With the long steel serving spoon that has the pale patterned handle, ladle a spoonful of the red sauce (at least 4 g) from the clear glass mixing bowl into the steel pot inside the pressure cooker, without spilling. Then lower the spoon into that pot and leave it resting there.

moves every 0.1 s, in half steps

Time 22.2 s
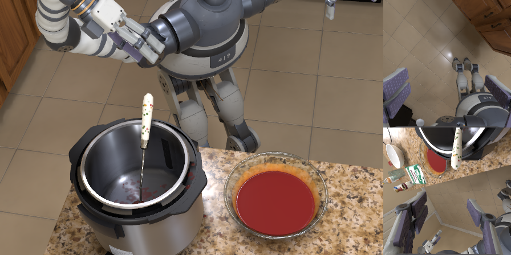C550 R461708480563576483441561553070e408723518 L584744550500600500416500445120e594719609

hold
hold
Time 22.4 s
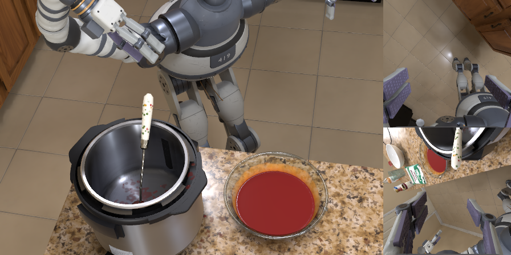C550 R461708480563576483441561553070e408723518 L584744550500600500416500445120e594719609

hold
hold
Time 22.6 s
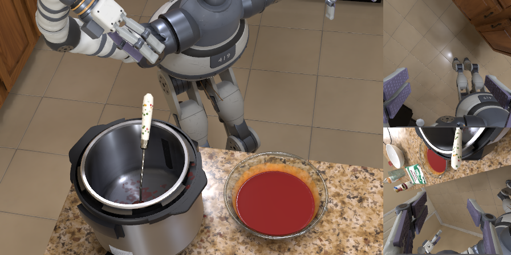C550 R461708480563576483441561553070e408723518 L584744550500600500416500445120e594719609

hold
hold
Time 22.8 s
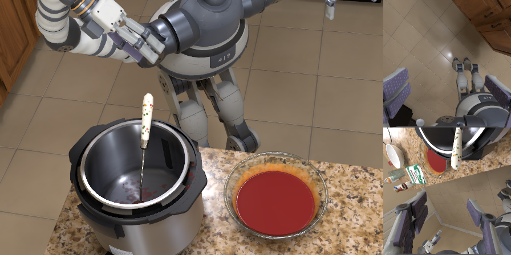C550 R461708480563576483441561553070e408723518 L584744550500600500416500445120e594719609

done
